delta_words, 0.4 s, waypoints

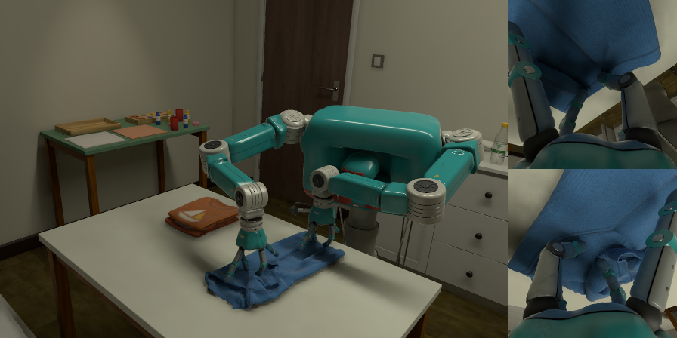R 15 629 960, 4 100 -6, 69 -7 -72, 27, tips 0 -20 124, 96 0 108, 0 20 123, -90 0 114. L 229 633 1135, 1 100 0, -69 1 73, 23, tips 0 18 123, 94 0 110, 0 -18 123, -90 0 114. Base. Camera 655, 1 33 94, 100 -3 0

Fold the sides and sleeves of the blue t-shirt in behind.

R left 6 up 1 away 5 open 1t500499500i500500500m500500500r495500496 L left 9 up 1 away 9 open 1t500500500i502500498m500500500r496500497 B500500500
